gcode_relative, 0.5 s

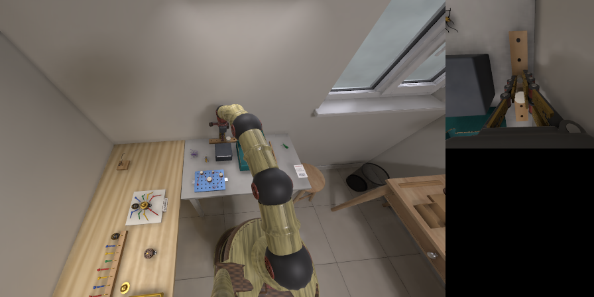R 781 222 42, 4 1 -100, 99 12 4, 13. Base. Camera 54 197 952, 57 2 -82, 3 -100 0

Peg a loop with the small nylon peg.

G91 G1 X-3.4 Y-0.3 Z32.1 A-0.1 B0.1 C0.0 S7.6
